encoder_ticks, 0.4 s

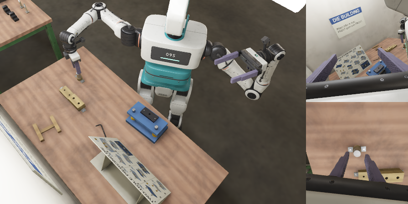R joints 100 136 -96 122 -95 95 -148, 131 -561 101, 0 1 -100, 71 70 0, 49. L joints 30 54 51 130 -53 91 -8, 282 251 491, 51 -85 -15, -85 -47 -22, 128. Torso joints 399. Base. Camera 1023 2 1283, -54 -4 -84, -18 98 7
3182,3591,961,3434,969,3127,360,49,2390,2658,2627,3525,1449,3082,1962,128,399,0,0,2048

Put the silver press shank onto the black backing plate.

3186,3590,923,3433,947,3100,363,49,2390,2659,2626,3525,1449,3082,1963,128,398,0,0,2048
